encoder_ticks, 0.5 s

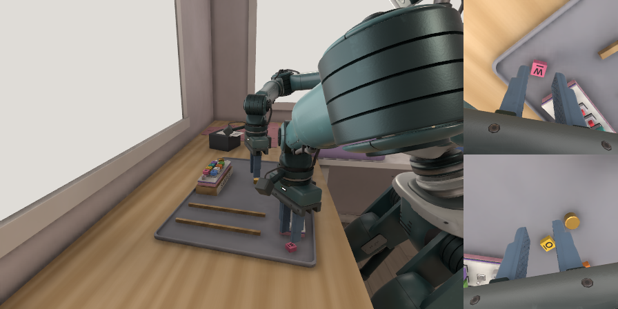R joints 81 40 -95 114 -101 83 58, 391 -129 68, -1 0 -100, 29 -96 0, 28. L joints 96 44 -119 131 -104 69 -59, 308 152 52, 0 0 -100, 53 -85 0, 28. Torso joints 344. Base. Camera 376 629 390, 11 -94 -33, -99 -12 0
2969,2501,964,3346,903,2990,2713,28,3138,2543,696,3544,870,2831,1378,28,344,0,0,2048

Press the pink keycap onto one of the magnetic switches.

2992,2642,958,3201,951,2958,2263,28,3130,2541,690,3550,853,2825,1375,28,344,0,0,2048
